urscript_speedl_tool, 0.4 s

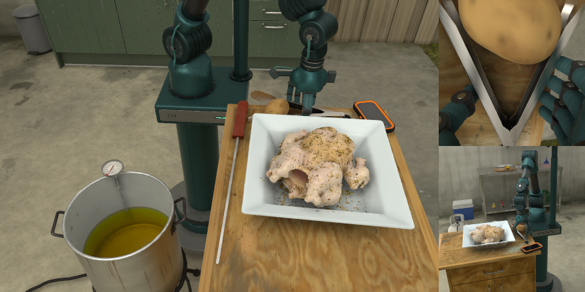R 221 642 857, -3 100 4, 7 -4 100, 72, tips 0 -47 144, 35 53 146, 12 46 146, -12 41 146, -35 43 146. Camera 1534, -2 67 74, 100 3 0

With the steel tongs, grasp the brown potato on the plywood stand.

speedl(in_tool([0.004, 0.001, 0.002, 0.00, 0.00, 0.00]), a=5)
rq_move(139)
set_thumb([0.000, 0.000, 0.000])
set_index([0.000, 0.000, 0.000])
set_middle([0.000, 0.000, 0.000])
set_ring([0.000, 0.000, 0.000])
set_little([0.000, 0.000, 0.000])
